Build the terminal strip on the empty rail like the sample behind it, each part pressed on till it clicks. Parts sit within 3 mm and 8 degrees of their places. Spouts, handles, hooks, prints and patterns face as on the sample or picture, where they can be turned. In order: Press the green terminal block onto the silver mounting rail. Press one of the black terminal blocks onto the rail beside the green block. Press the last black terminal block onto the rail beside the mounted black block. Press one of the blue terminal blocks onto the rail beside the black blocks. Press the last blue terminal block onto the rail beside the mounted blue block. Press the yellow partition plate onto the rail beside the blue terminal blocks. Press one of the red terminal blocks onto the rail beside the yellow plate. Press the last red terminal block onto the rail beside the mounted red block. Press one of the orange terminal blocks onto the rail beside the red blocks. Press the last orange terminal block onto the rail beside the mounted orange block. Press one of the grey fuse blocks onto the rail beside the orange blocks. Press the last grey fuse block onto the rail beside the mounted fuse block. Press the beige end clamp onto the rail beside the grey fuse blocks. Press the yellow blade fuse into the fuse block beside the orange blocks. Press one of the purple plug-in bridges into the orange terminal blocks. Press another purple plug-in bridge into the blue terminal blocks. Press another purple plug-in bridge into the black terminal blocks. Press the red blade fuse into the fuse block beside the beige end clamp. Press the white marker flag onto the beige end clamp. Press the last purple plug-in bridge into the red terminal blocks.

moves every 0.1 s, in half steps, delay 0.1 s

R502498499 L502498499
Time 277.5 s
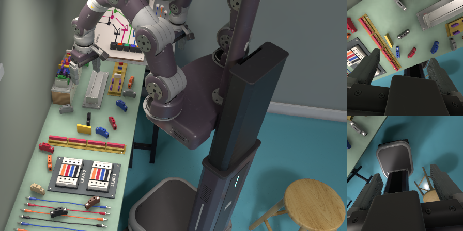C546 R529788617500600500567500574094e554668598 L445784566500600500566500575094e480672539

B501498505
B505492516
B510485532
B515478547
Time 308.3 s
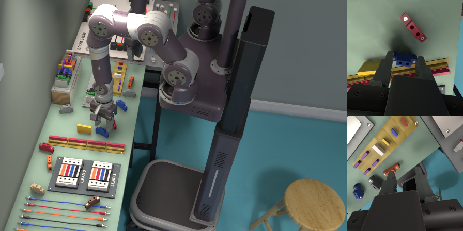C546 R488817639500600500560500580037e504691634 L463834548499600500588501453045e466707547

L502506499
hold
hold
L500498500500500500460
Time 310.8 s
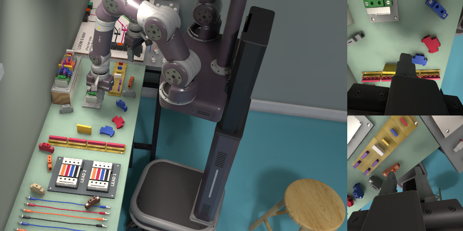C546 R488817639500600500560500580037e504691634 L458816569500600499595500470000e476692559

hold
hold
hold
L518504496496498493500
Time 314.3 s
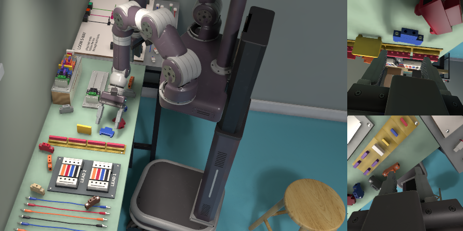C546 R489817639500600500560500580037e504691634 L467832547482571432597500475068e483722581

L499524498500498500500
L501526497
L502526499
L502522499
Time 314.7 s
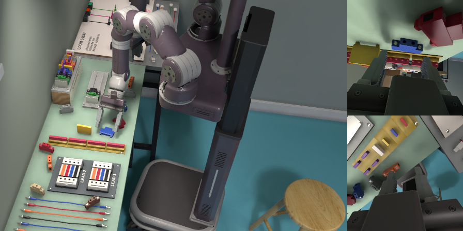C546 R489817639500600500560500580037e504691634 L467837547483570431597500476068e482727581

L502518499
L502512499
L502506499
hold
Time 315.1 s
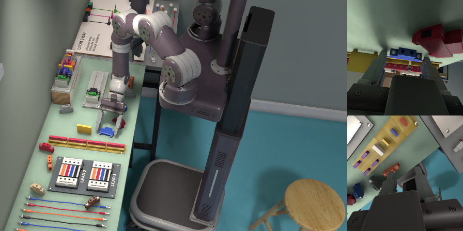C546 R489817639500600500560500580037e504691634 L467841547483570431597500476068e482732582

hold
L501500497500500500460
L501500497500500500460
L502498499501500502460
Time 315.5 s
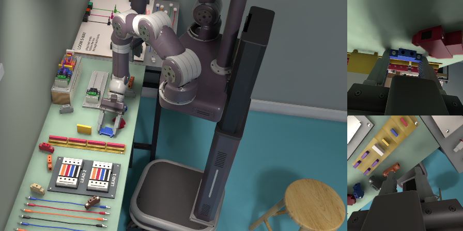C546 R489817639500600500560500580037e504691634 L467841547483570431597500476056e482732582

L502498499501500502490
L502500499500500500490
L500500500500500500490
hold
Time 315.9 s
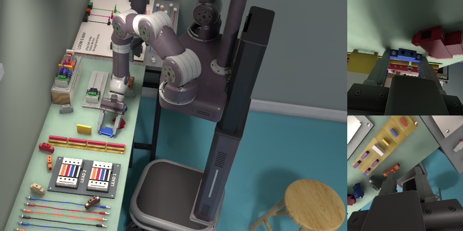C546 R489817639500600500560500580037e504691634 L467841548482570431597500475056e482732582

hold
L501500497
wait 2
L501476497
L501452497
L505438497500498500500
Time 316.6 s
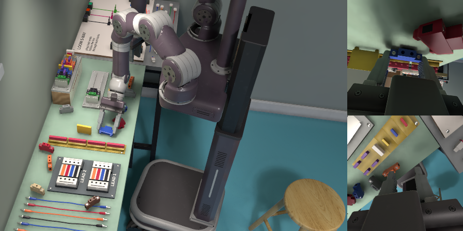C546 R488817639500600500560500580037e504691634 L466838548482571432597501475056e482730581

L509436496499496498500
L516436492500492496500
L523438488502486495500
L537446484501478493500
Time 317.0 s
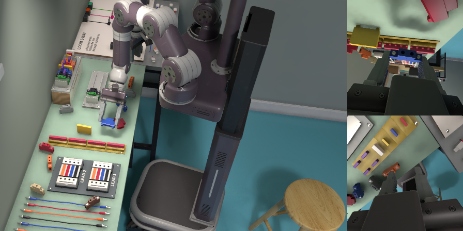C546 R489817639500600500560500580037e504691634 L469825547486572432598499479056e483717580

L548456480502472490500
L558468482503468487500
L563480487506464486500
L565490492509460487500
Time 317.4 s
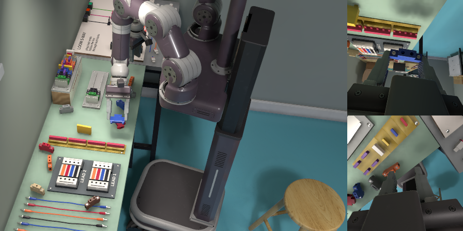C546 R489817639500600500560500580037e504691634 L479817543505574433600492499056e483706576

L568500497509460487500
L569504504512458487500
L564508512516456487500
L553516525521456494500
